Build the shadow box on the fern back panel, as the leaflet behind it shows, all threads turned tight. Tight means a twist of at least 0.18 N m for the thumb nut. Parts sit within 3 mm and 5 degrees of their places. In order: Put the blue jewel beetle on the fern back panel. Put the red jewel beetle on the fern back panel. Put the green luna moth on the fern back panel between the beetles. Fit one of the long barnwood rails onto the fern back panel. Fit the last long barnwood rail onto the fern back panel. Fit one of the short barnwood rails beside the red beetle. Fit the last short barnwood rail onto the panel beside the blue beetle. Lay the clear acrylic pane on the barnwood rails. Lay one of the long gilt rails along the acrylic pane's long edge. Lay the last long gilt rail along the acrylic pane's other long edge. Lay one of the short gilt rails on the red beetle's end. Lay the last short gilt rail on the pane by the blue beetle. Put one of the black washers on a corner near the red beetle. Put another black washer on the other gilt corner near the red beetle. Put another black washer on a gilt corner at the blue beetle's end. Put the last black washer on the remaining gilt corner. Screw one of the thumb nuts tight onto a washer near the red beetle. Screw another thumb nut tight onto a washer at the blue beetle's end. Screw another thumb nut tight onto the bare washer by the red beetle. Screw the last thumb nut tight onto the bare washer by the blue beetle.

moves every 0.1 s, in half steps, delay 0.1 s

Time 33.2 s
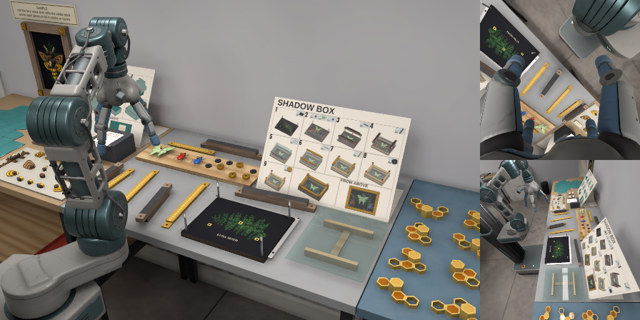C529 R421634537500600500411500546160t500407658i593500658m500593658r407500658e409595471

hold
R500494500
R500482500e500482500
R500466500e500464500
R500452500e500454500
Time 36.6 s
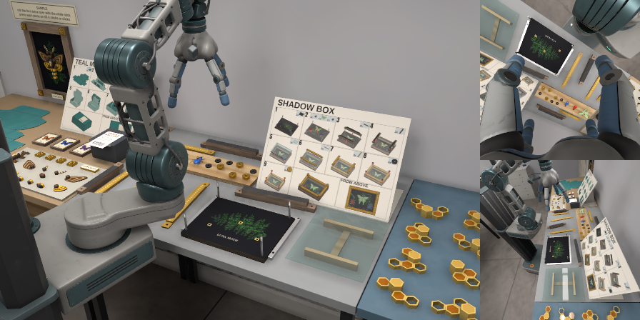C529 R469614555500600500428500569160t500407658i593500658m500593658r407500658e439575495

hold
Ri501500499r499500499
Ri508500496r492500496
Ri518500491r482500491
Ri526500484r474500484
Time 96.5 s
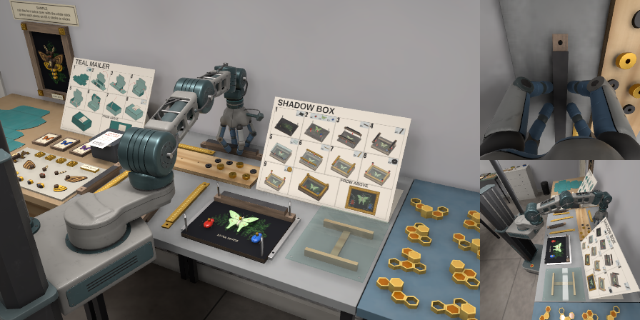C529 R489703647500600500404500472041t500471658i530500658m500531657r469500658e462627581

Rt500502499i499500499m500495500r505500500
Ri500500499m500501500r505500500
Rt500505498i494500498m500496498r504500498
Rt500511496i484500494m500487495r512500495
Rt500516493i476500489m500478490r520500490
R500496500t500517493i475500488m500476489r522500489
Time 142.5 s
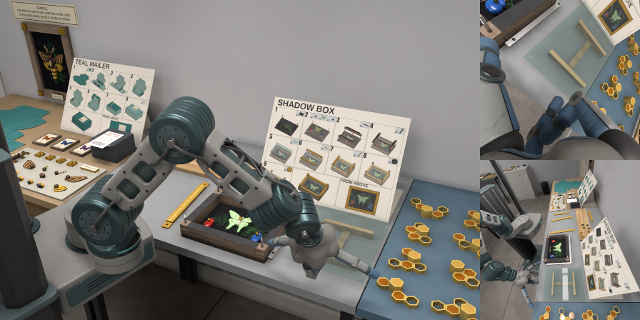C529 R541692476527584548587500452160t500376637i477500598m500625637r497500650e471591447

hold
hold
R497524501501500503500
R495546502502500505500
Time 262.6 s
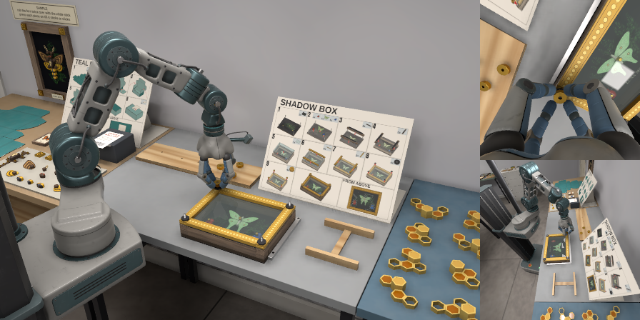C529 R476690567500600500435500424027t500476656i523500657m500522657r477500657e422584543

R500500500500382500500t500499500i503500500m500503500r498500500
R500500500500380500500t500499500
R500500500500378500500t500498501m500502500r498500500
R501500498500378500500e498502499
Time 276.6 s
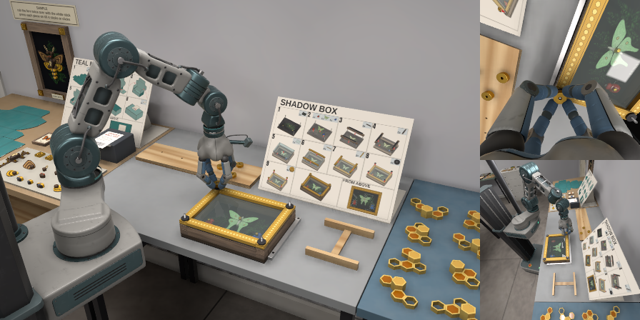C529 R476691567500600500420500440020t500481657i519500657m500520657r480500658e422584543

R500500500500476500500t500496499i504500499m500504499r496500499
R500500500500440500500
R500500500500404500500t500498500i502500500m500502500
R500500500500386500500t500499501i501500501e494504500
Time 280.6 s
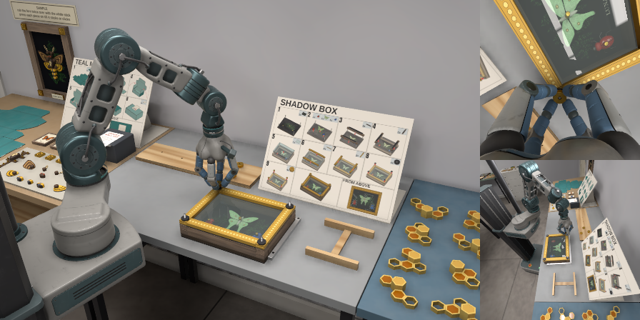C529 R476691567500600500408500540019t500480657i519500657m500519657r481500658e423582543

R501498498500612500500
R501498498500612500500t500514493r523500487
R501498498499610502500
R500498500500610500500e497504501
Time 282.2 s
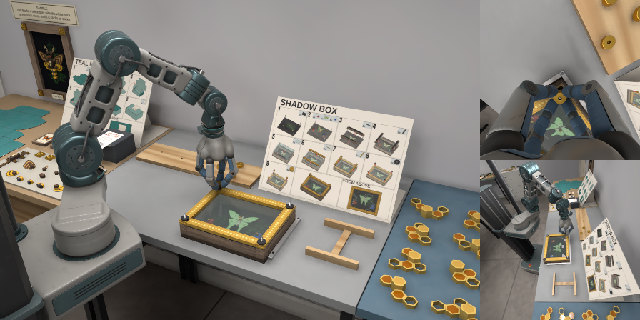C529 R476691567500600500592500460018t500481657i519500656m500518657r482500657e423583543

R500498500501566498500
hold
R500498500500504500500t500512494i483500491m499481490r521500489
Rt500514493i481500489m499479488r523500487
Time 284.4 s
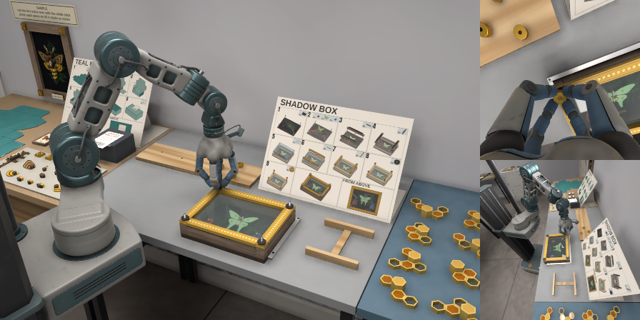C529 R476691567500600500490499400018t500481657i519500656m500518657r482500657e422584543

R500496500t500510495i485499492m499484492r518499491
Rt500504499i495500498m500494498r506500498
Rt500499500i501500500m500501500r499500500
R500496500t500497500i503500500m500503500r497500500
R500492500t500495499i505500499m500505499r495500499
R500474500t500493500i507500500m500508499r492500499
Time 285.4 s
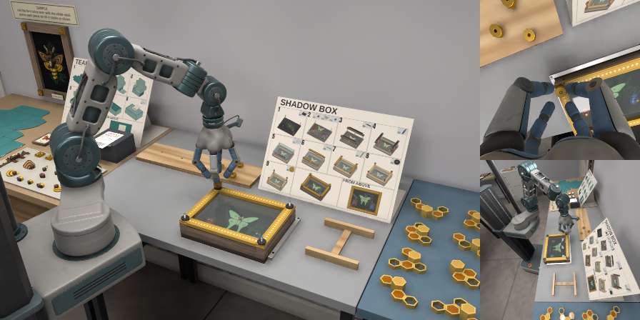C529 R476683569500600500500500400036t500472657i527500657m500527657r472500657e420582542

R518490552499408502500e518518525
R517494554500406500500
R519498553500406500500
R518502552502406501500
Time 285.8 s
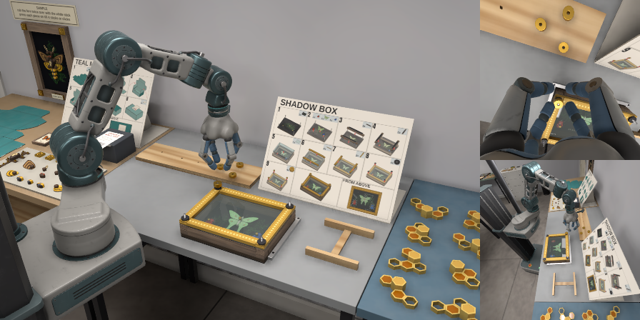C529 R480680581500600500568499427036t500472658i527500657m500527657r472500657e424585549

R518502552502406501500
R518506552500404500500
R518510552500406500500
R516522550500414500500
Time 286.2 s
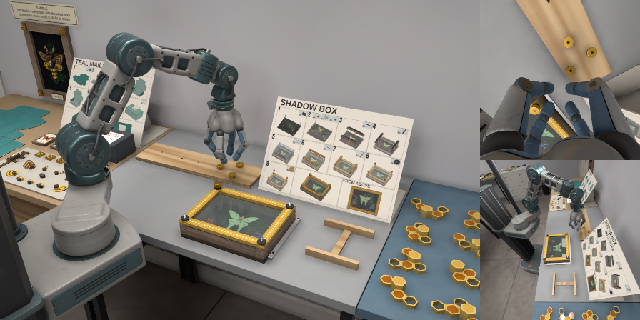C529 R483681591500600500598500479036t500472658i527500657m500527657r472500657e429588553

R513534542502428501500
R507544525503456499500
R503542508501484498500e507524514
R498526499e499518508
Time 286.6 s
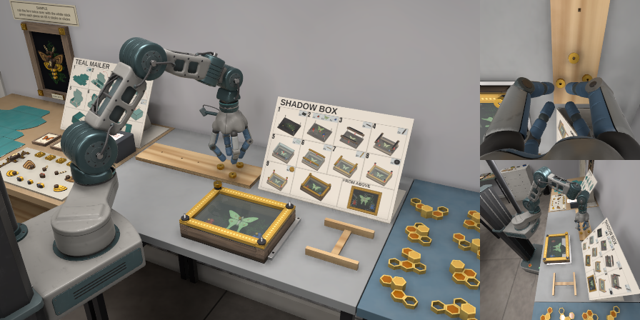C529 R486688600500600500596500530036t500472658i527500657m500527657r472500657e435592559

Re499504502
R501500498
hold
hold
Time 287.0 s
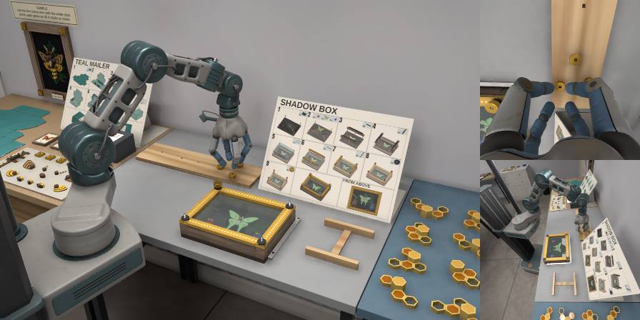C529 R486691599500600500595500530036t500472658i527500657m500527657r472500657e435594559

hold
R500518500
R500536500
R499544502
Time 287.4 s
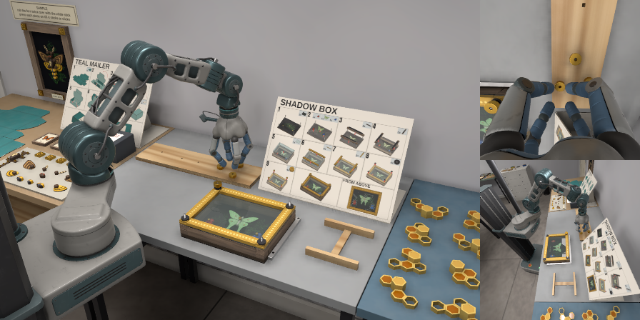C529 R486692599500600500595500530036t500472658i527500657m500527657r472500657e435595560

R498542499
R498532499
R500524500
hold
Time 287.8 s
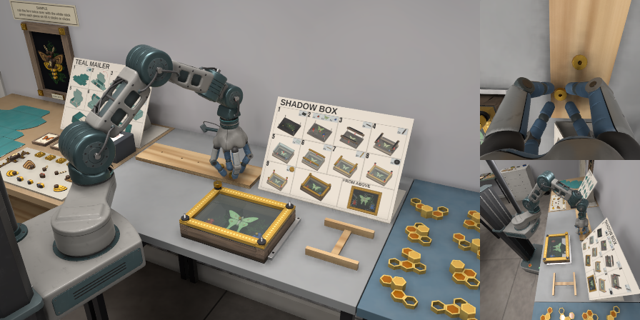C529 R486701600500600500595500530036t500472658i527500657m500527657r472500657e438598562

R500504500
hold
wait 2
Rt500505500i495500500m500495500r505500500
R500502500
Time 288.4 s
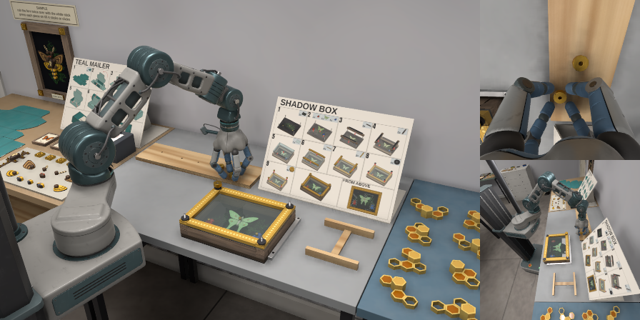C529 R486702600500600500595500530036t500472658i527500657m500527657r472500657e438598562

Rt500505500
Rt500505500i495500500m500495500r505500500
Rt500505500i495500500m500495500r505500500
Rt500505500i495500500
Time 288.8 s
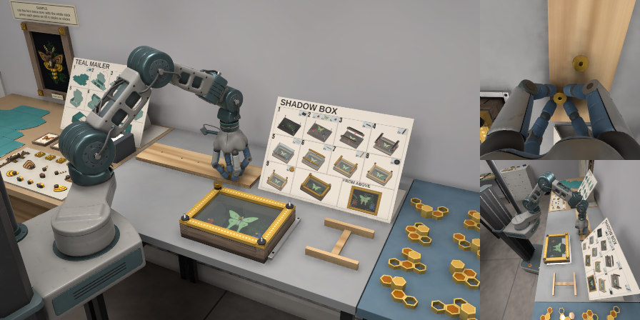C529 R486703600500600500595500530024t500479658i521500657m500522657r478500657e438599562

Rt500501500i499500500m500499500r501500500
R500496500t500506496i491500495m500491495r509500495
R500476500t500512493i483500490m500482490r518500490
R502450496500496500500t500515491i478500487m500477487r523500487
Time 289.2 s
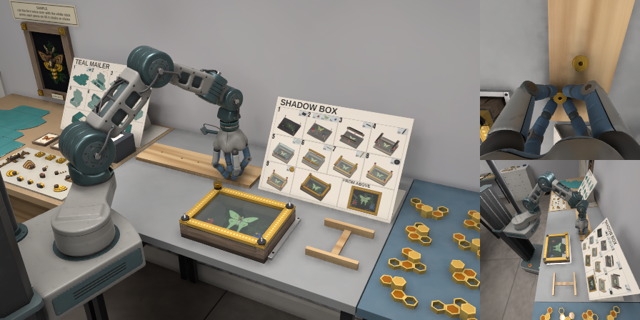C529 R486702600500600500595500530020t500481657i519500657m500520657r480500657e438598562

R510422487500484500500t500514493r521500488
R521410470500466500500r521500489
R540428445500438500500i480500489
R553460422499414502500
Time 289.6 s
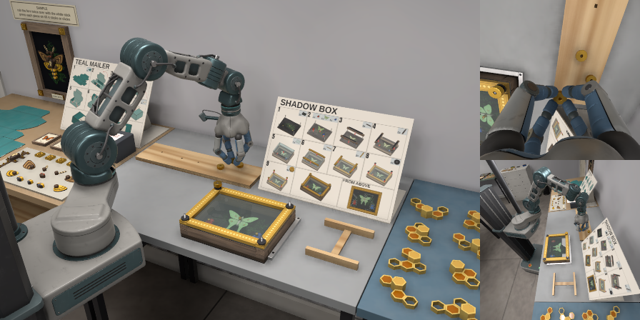C529 R489686595501600500588499547018t500482656i518500656m500519657r481500657e435592557

R560486410499400502500e531490461
R560496410499396502500e532496463
R560498412498396499500
R561500413498398499500
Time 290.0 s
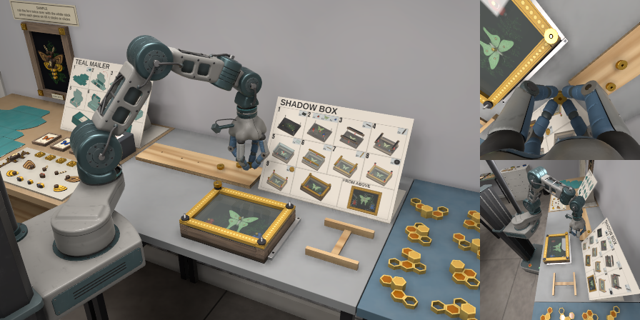C529 R503682575500600500526500596018t500482656i518500656m500519657r481500657e443588547

R562500411500398500500
R560500410500398500500
R560500412498396499500
R559500414498398499500
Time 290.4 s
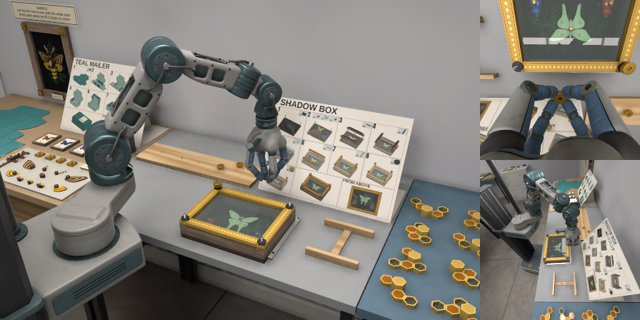C529 R514682558500600500463500593018t500482656i518500656m500519657r481500657e450588541

R556502415500402500500
R551506422500412500500e540512465
R538512444501436498500
R522516468501460498500
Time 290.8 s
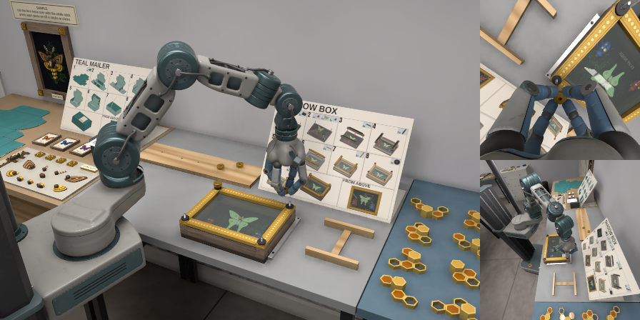C529 R526683541499600500413499550018t500482656i518500656m500519657r481500657e460589532

R510512487498480499500
R503506497498494499500
hold
hold
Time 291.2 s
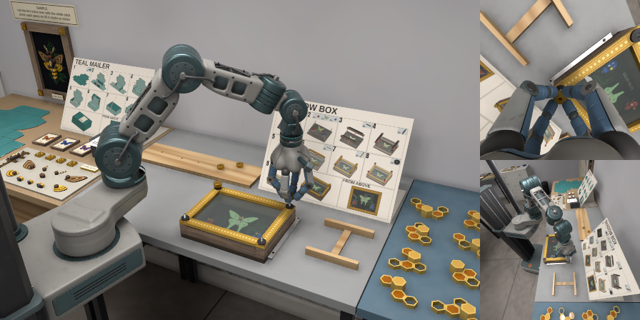C529 R528686539500600500407500538018t500482656i518500656m500519657r481500657e463590531

R500500500500490500500
R500500500500480500500
R498500499500470500500
R498502499500466500500
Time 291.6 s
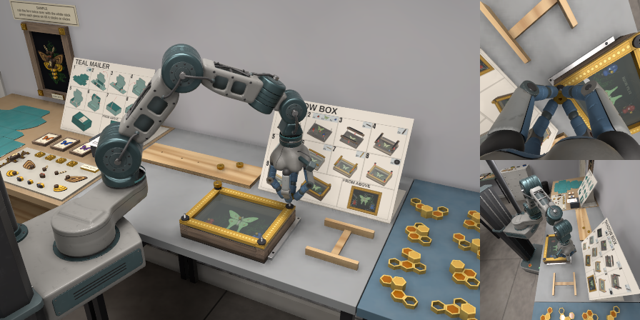C529 R528686539500600500404500529018t500482656i518500656m500519657r481500657e463590531

R500506500500470500500
R500508500500480500500
R500512500500490500500
R500512500
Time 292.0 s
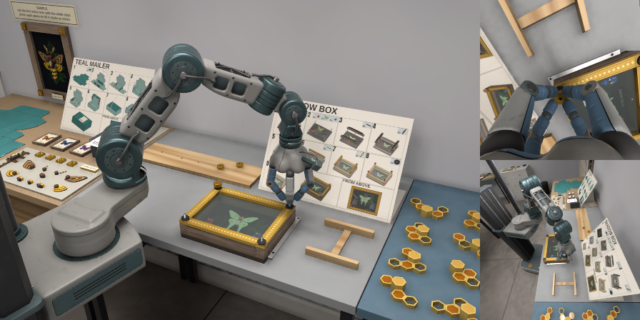C529 R528687538500600500401500510018t500482656i518500656m500519657r481500657e463590530

R500508500
hold
hold
hold
R500504500t500512494r521501488
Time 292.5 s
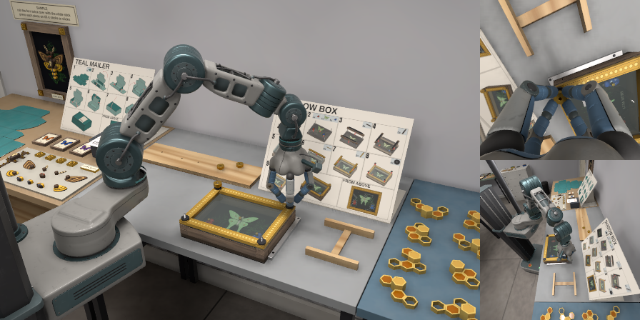C529 R528688538500600500400500510018t500482656i518500656m500519657r481500657e464590530

R500506500
R500508500
R500506500500504500500
R498504499500520500500
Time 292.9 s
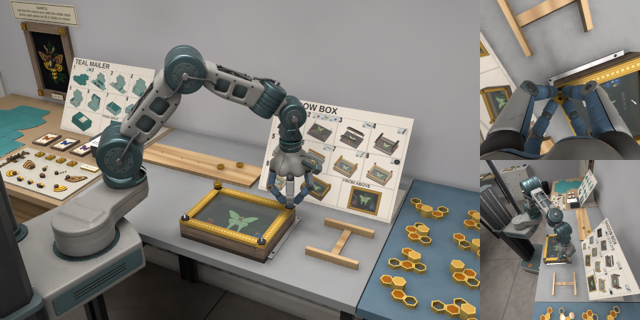C529 R528690538500600500400500510018t500482656i518500657m500519657r481500656e464591530

R498500499500542500500
R498502499500574500500
R498502499500602500500i480501489r521501489
R498500499500616500500e493510506
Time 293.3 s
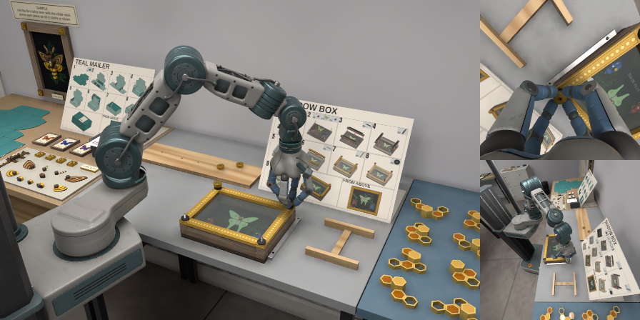C529 R527690538500600500412500548018t500482656i518500656m500519657r481500656e464591531

R498500499500620500500
R498502499500620500500
R498502499500620500500
R500500500500620500500
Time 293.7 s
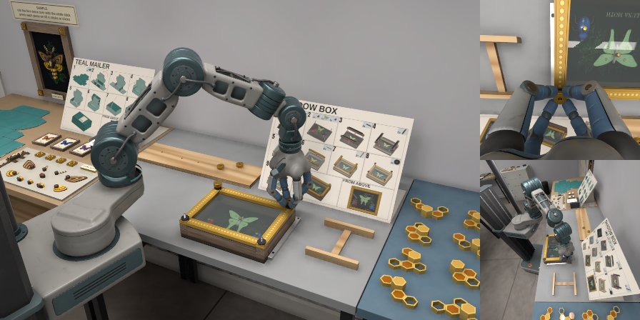C529 R527690538500600500480500598018t500482656i518500656m500519657r481500657e463593531

R500502500500620500500
R500502500500620500500
R500500500500620500500
R500502500500620500500e498510504
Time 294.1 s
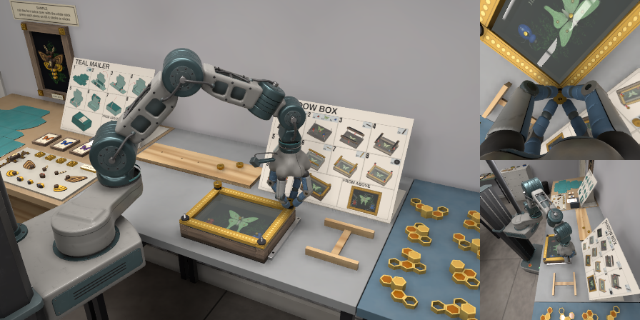C529 R527690539500600500563500578018t500482656i518500656m500519657r481500657e463593532

R500502500500620500500
R500500500500620500500
R500502500502620501500
R500502500502620501500
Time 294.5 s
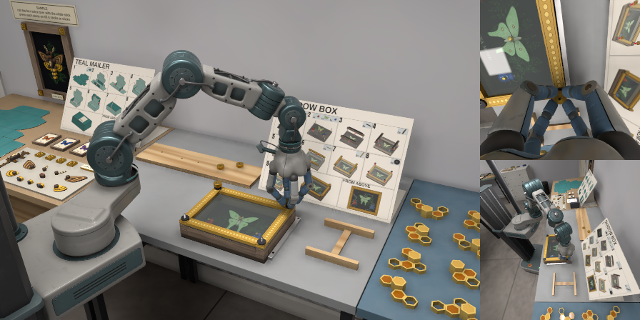C529 R527690539500600500600500491018t500482656i518500656m500519657r481500657e462594532

R500500500500618500500
R500502500500618500500e495508502
R500502500500620500500
R500500500500620500500
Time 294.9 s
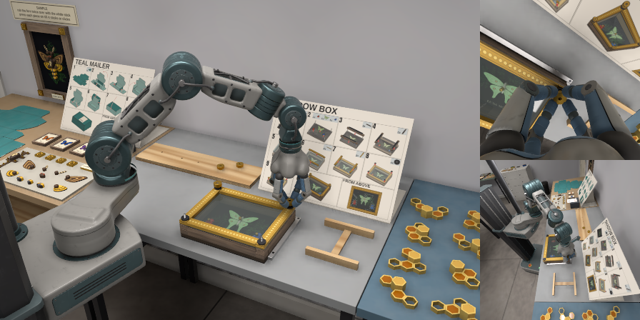C529 R527690539500600500566500425018t500482656i518500657m500519657r481500657e462595532

R500500500500620500500
R500500500501620498500
R500500500500620500500
R500500500500620500500e497512503
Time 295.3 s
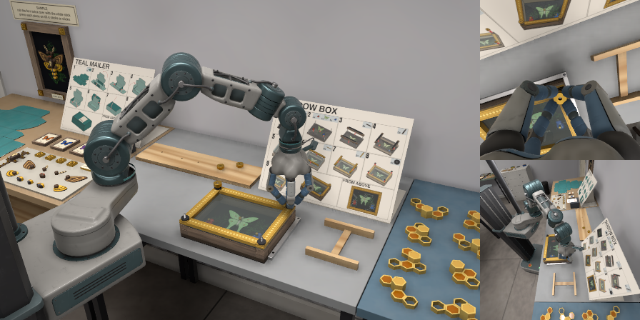C529 R527690539500600500485500401018t500482656i518500657m500519657r481500657e462596533

R500500500500620500500
R498500499501620498500
R500500500500612500500i479501488m500478487r521501488
R500500500500570500500
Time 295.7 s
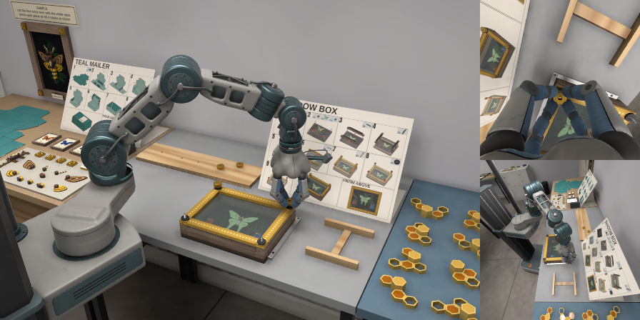C529 R528690539500600500415500448018t500482657i518500657m500519657r481500657e461597533

R500500500500526500500
hold
hold
hold
hold
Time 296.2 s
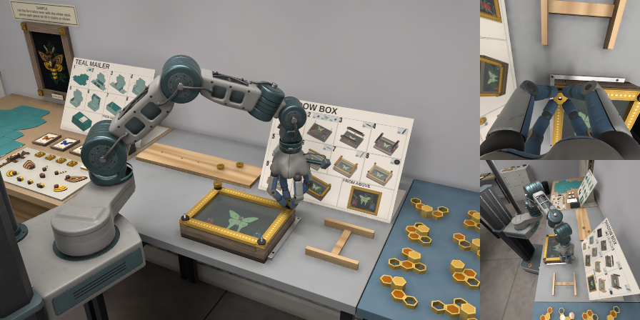C529 R528690539500600500406500467018t500482656i518500656m500519656r481500656e461597533

R500502500
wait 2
Rt500506498i489501495m500489495r511501495
R500502500500498500500t500501500i499500500m500501500r499500500
R500502500500490500500t500498500i502500500m500502500r498500500
R498502499500476500500t500496500i504500500m500504500r496500500
R497500501500440500500
R500498500500404500500m500502500
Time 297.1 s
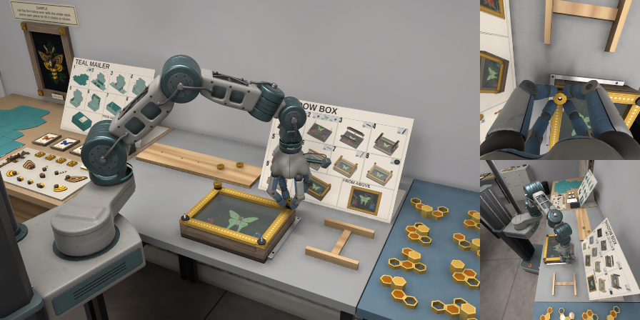C529 R527690539500600500409500459023t500479657i521500657m500522657r478500657e461597533

R500498500500386500500t500498500i502500500
R501498498500380500500e498500499
R500498500500378500500i502500500m500501500r499500500
R499498502500380500500t500499500
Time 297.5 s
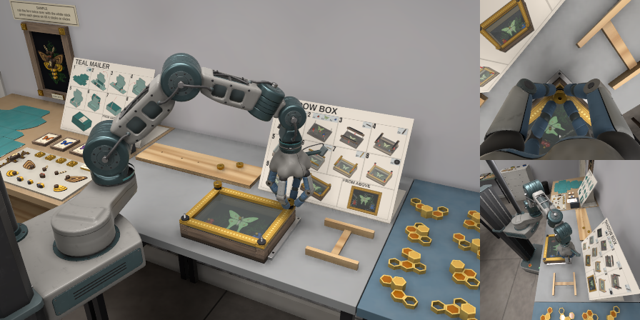C529 R527690539500600500463500407028t500476657i523500657m500523657r476500657e461596533

R500500500500380500500t500499500m500502500
R500500500500378500500r499500501
R500500500500378500500m500501501
R500500500500380500500e500500500
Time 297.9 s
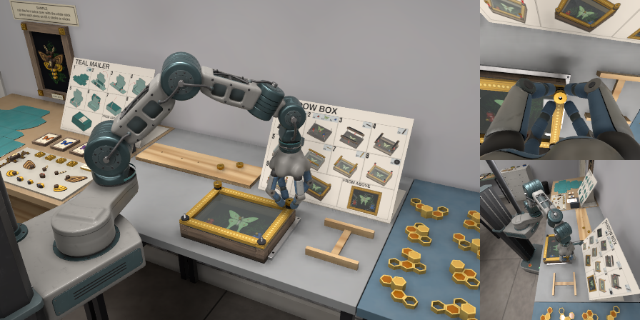C529 R527690539500600500549500413031t500475657i525500657m500525657r475500657e462595532

R501500498500380500500i501500500
R500500500500378500500
R500500500500378500500
R500500500500380500500
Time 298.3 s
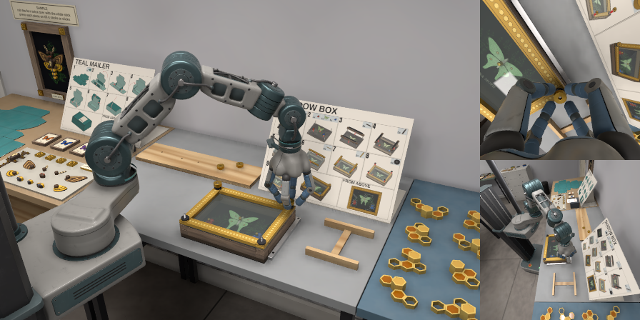C529 R527690539500600500598500482031t500475657i525500657m500526658r475500658e462595532

R500498500500380500500
R500500500498378499500e501502503
R500500500498378499500
R497500501500380500500
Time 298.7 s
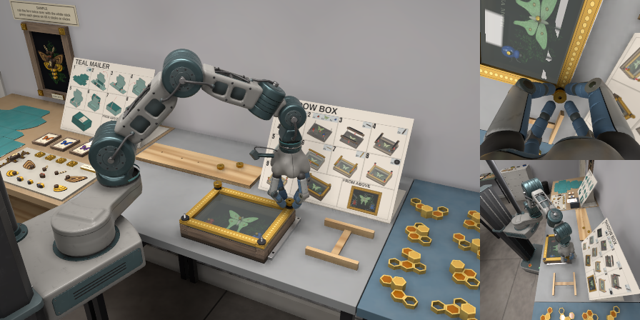C529 R528690539500600500576500565031t500475657i526500657m500525658r475500658e462594532

R501500498500380500500
R501500498500380500500
R499498502498378499500
R499500502498378499500
